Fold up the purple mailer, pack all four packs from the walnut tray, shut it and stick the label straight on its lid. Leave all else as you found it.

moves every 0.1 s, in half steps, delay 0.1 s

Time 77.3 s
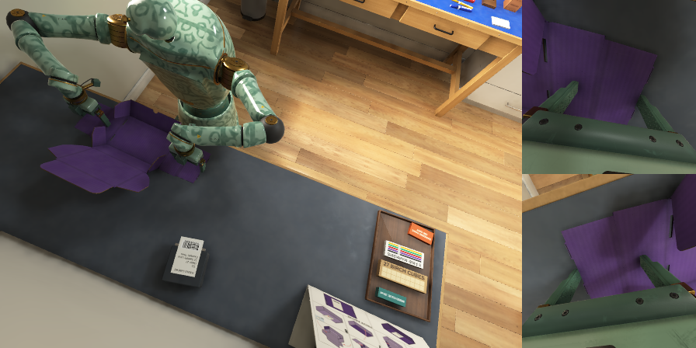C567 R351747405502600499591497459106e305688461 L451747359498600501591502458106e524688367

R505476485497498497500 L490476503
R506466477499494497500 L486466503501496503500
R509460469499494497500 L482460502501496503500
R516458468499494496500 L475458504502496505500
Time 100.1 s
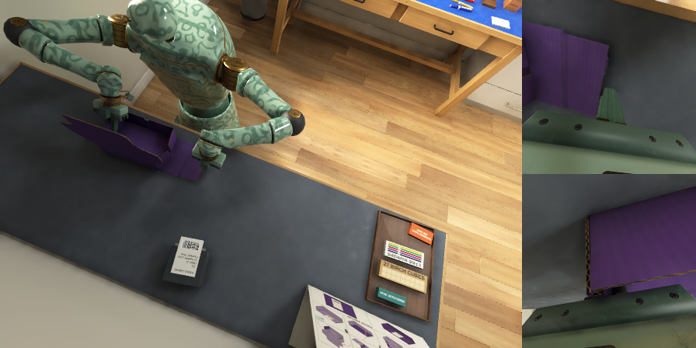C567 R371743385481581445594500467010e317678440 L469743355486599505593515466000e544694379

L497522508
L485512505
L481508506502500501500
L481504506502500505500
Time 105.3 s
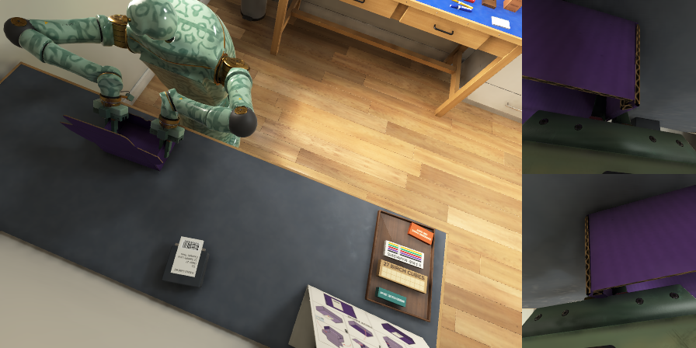C567 R371743384480581445594501467010e318678439 L427740363478578441594502467010e500675364

L504506495501500496495
L503502497501500496495
L501500498
hold
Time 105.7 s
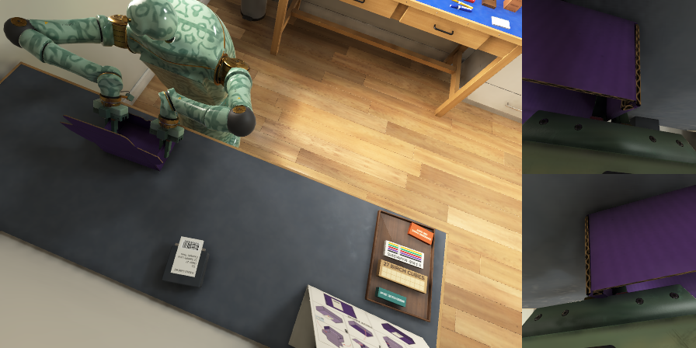C567 R371743384480581445594500466010e318678439 L427740363480578441595499468009e499674364

hold
hold
L503514499
L503526499504500501500
L503536499
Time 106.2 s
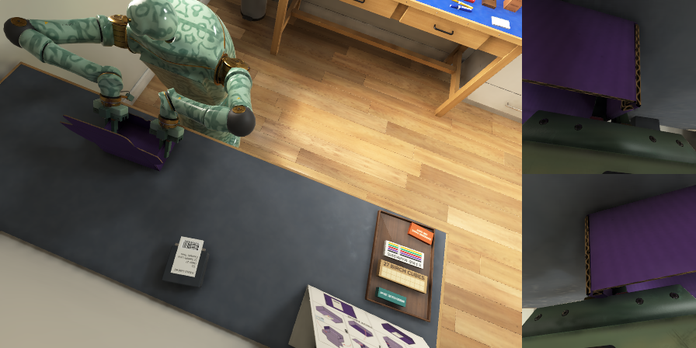C567 R371743384480581445594501466010e318678439 L427740363480578441595499468009e499674364

L503546499506500500500
L503544499
L503538499504500499500
hold
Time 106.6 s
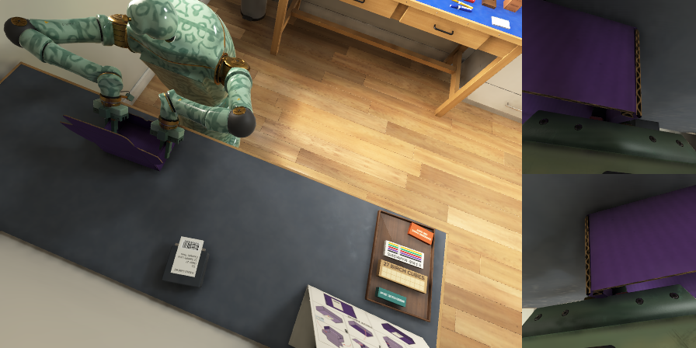C567 R371743384480581445594501466010e318678439 L427742363480579442595500468009e499676363

hold
R499512497494500500504 L501518498502500501504
R499508497496500501500 L499502497
R501502498498498499500 L498488493
R499496496 L495476485
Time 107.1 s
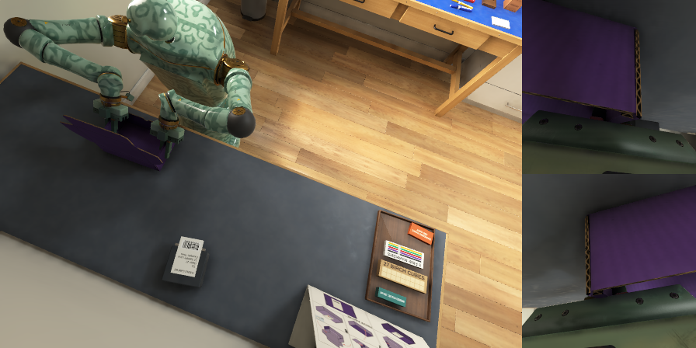C567 R371743384479581445594501466010e318678439 L427742363480579442595500468009e499676363

R498484487498500499500 L491472467502502501500
R496472475499500502500 L488478451503504503500
R496472452499502502500 L489484441503504503500
R494476440498502499500 L491488442503502503500
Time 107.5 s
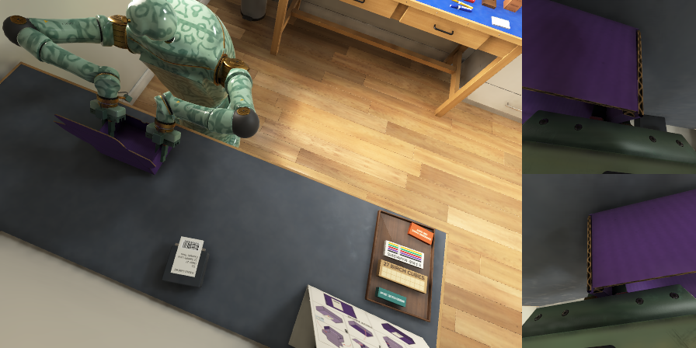C567 R370740381478581446593501464010e319676439 L425737357479579442594499465009e502676364

R496486458 L494494464
R499492485496500499500 L496498488502500501500
R503496499
hold
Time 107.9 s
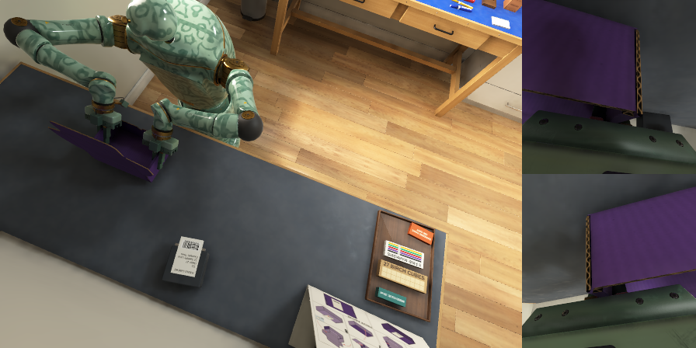C567 R368737373477581446593502462010e320675437 L424735349478579443593500464009e505679363

hold
hold
B500502500
B500508500
B500515500
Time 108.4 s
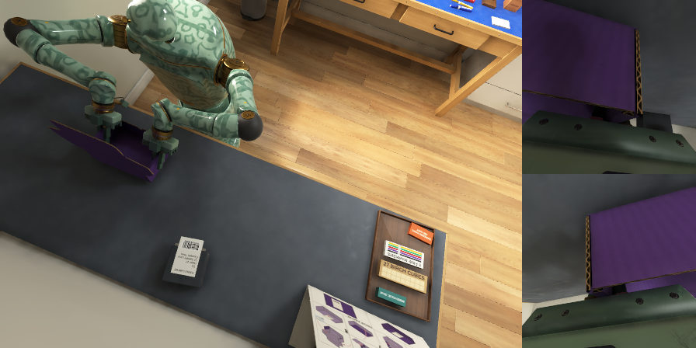C567 R368737373477581446593501462010e321675437 L424735349478579443593500464009e506679363

B500522500
B500528500
B500534500
B500541500
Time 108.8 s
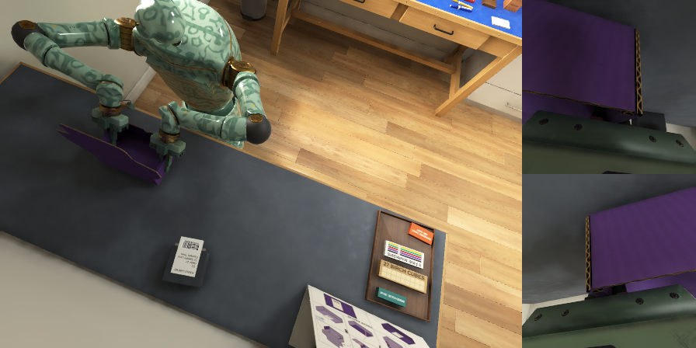C567 R375737370477581446593501462010e329675433 L430736346478579443593500464009e514679360

B500547500
B500552500
B500556500
B500560500
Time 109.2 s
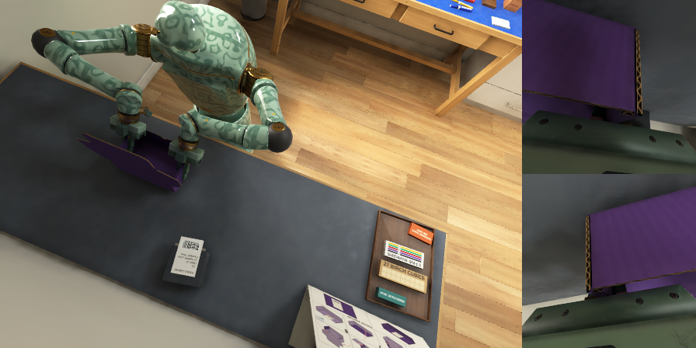C567 R391737364477581446593501462010e346675427 L447736340478579443593500464009e531679353

B500564500
B500568500
B500571500
B500573500
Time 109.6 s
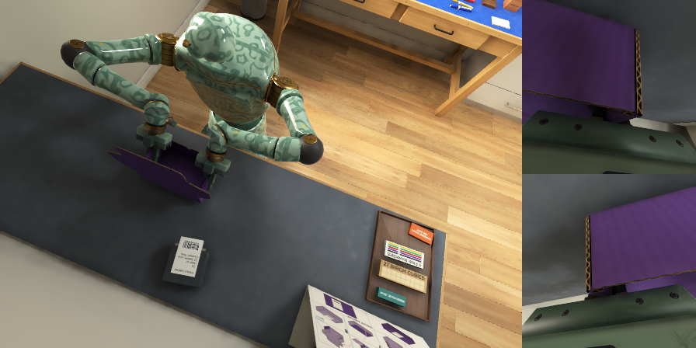C567 R419737353477581446593501462010e371675417 L474736329478579443593500464009e556679344

B500574500
B500575500
B500576501
B501576501
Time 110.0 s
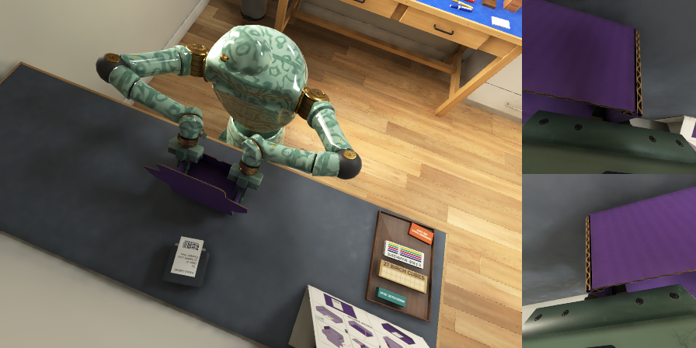C567 R448737342477581446593501462010e400675406 L503736318478579443593500464009e585679333

B501574500
B500572500
B500570500
B500568500
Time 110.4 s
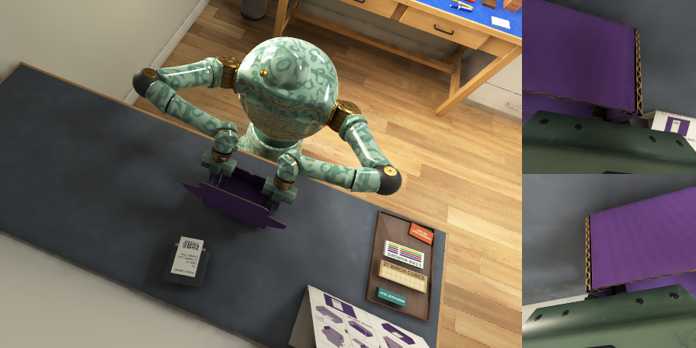C567 R477737330477581446593502462010e429675394 L532736306478579443593500464009e614679321

B500564500
B500560500
B500555500
B500550500
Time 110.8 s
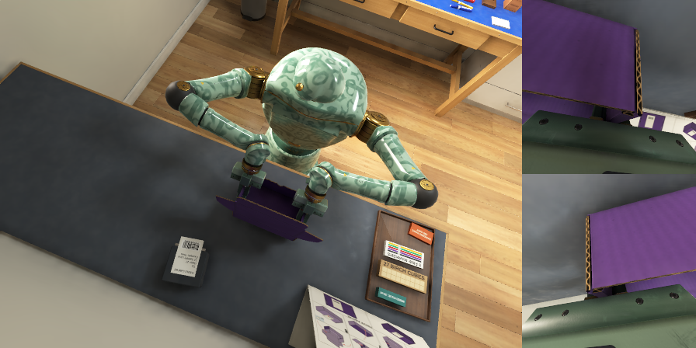C567 R502737321477581446593502462010e454675384 L558736297478579443593500464009e639679311

B500545500
B500540500
B500534500
B500527500
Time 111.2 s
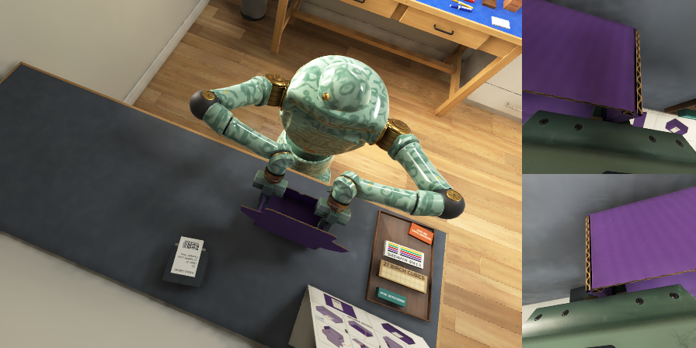C567 R520737314477581446593502462010e472675377 L576736290478579443593500464009e657679304

B500520500
B500513500
B500507500
hold
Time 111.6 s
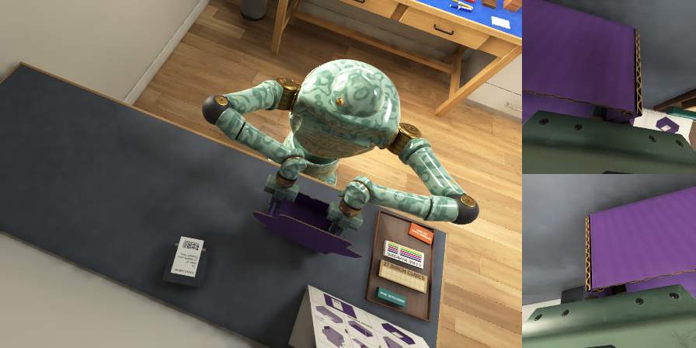C567 R529737310477581446593502462010e481675374 L584736286478579443593500464009e666679301

hold
R504514501 L499516504
R504530501 L501532504
R504532501 L501534504
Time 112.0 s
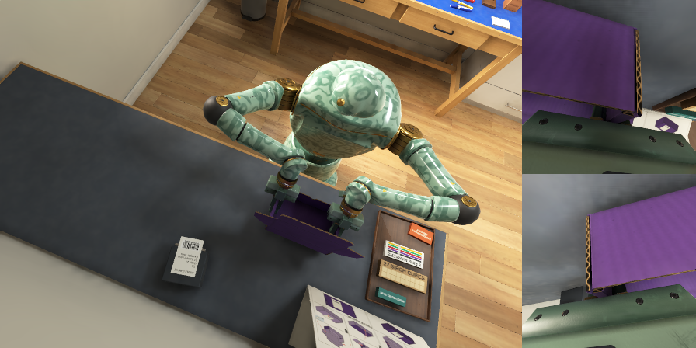C567 R529738310477581446593501462010e481676374 L585737286478579443593500464009e666679301

R504522501 L499524504
L499512504
R504502501
hold
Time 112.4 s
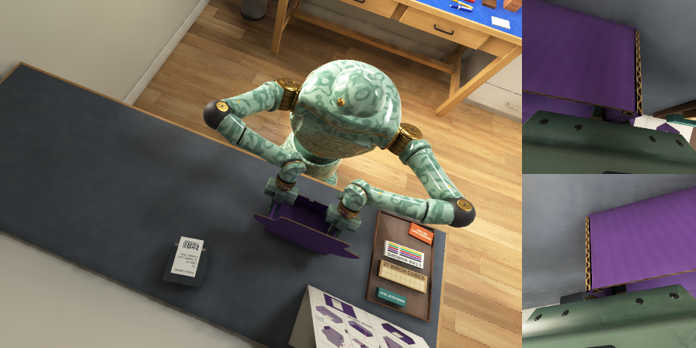C567 R529743310477581446593502462010e481679372 L585742286478579443593500464009e665682300

hold
R504500501496500499510 L499502504500500500527
R504500501496500499515 L499496504502500501528
L501474509508504496500
R500502500498498499512 L505446515515510488503
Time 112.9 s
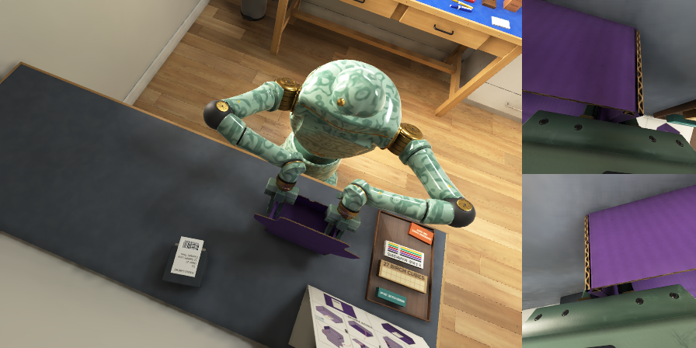C567 R529743310477581446593501462023e481679372 L585742286478579443593500464027e665682300

R499500502 L509424522526516480500
R499496502 L516420527533522474506
R503478503500496500500 L528442523529536474500
R506452506504492499503 L538470518521548478506
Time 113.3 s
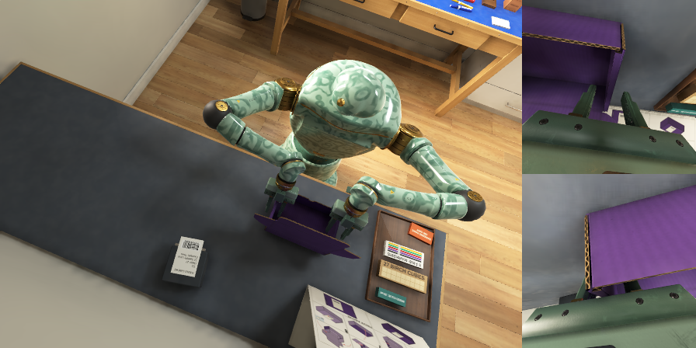C567 R530742310478581446593501463037e481679372 L587728290484590460589495454046e667673303

R509430512522486497500 L546490513515554482500
R504420518539480499506 L549494511512556483507
R497436526538468501500 L549494511513556481500
R486462533531456503506 L550494508513556481504
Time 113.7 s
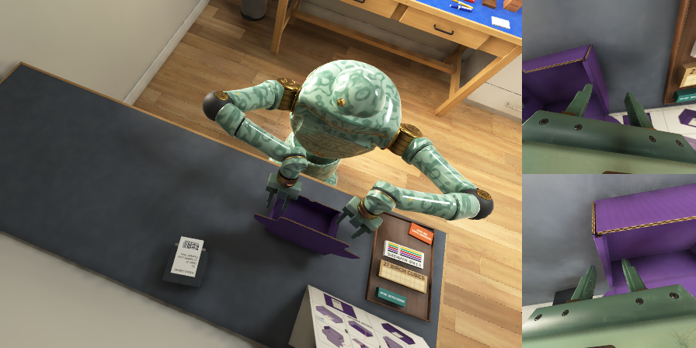C567 R531732312483587453595502470046e481672377 L594725293485596475568492428059e676676304

R474484537526448505500 L559498489511556483500
R471490538523446506507 L569504468510556484503
R473492539521446506500 L578508456510558484500
R470494540521446506503 L580508450507558486503
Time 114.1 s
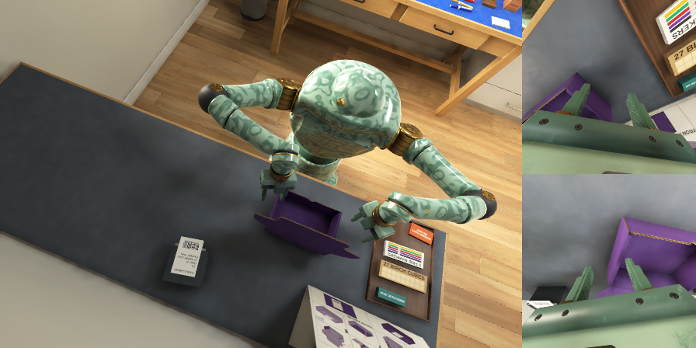C567 R527724320495596472599508508059e476673383 L608724291491599490528493404066e684681306

R470494542519444507500 L580508448507558486500
R474492544514442507503 L582508445507556486500
R474494544514442507500 L581514440503542491500
R473494545514442507503 L580522433502526494500
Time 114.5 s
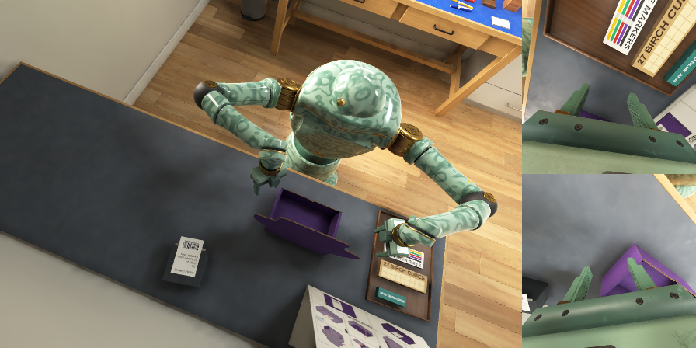C567 R521723328501599484587507548065e472677389 L624726280498600499486499401069e691687307

R473492545512444507500 L579526429499516497500
R473492545512444507500 L576528425499512497503
R473492545513442505500 L576528425498510499500
R474494542513446505500 L573526428498508499500
